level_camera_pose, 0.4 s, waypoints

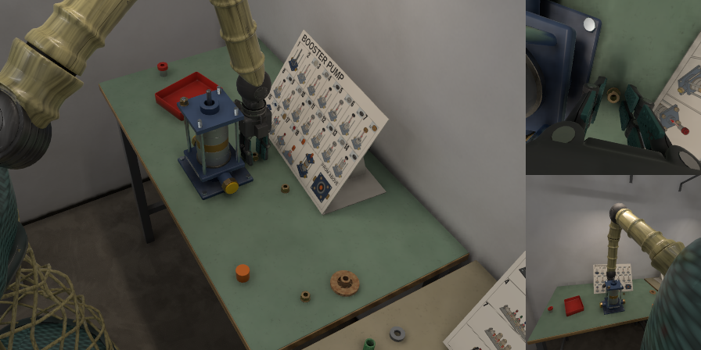R -20 1090 1154, 0 100 -1, 87 1 49, 34. Base. Camera 1112, 0 71 70, 100 0 0
R495772538500600499587501549034 B500500500

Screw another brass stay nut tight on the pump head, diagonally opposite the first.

R495772538500600499587500549012
